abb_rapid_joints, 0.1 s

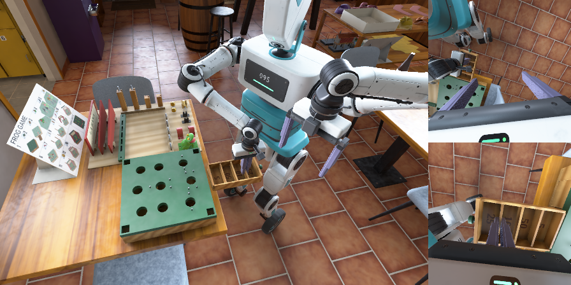R joints 92 -7 -112 103 -93 68 48, 273 81 81, -1 0 -100, 89 -46 -1, 5. L joints -6 125 36 116 -47 96 -138, 319 304 418, 0 0 -100, 0 100 0, 128. Torso joints 387. Base. Camera 807 465 939, -46 -51 -73, -76 65 2
T_ROB_R: MoveAbsJ [92.0,-7.2,-112.3,103.4,-92.9,67.7,48.1], vmax, fine, tool0;
T_ROB_R: g_MoveTo 5.4;
T_ROB_L: MoveAbsJ [-6.4,124.6,35.7,116.2,-47.2,95.7,-138.4], vmax, fine, tool0;
T_ROB_L: g_MoveTo 128.0;
Set_torso [387.3];
Set_base [0.0,0.0,0.0];

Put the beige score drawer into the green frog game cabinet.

T_ROB_R: MoveAbsJ [88.5,-8.2,-115.8,101.1,-96.7,65.2,48.5], vmax, fine, tool0;
T_ROB_R: g_MoveTo 0.0;
T_ROB_L: MoveAbsJ [-6.4,124.4,35.7,116.2,-47.2,95.7,-138.4], vmax, fine, tool0;
